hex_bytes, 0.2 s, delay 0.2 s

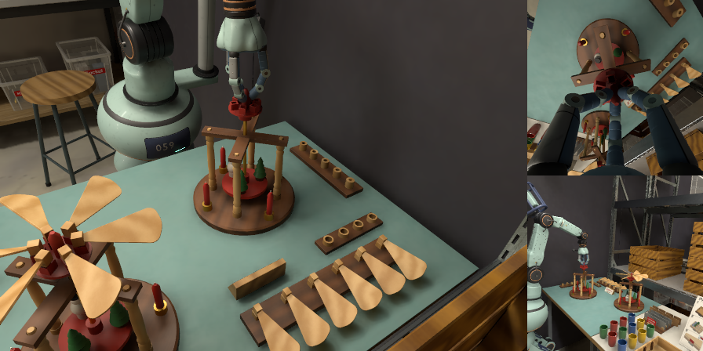R -24 340 706, 7 99 -7, 62 -10 -78, 10, tips 0 -12 146, 11 7 148, -11 7 147. Base. Camera 1432, 2 62 78, 100 -4 0

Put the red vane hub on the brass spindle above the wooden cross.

8007F9835800800800FFF800800800800800800800800800800800800
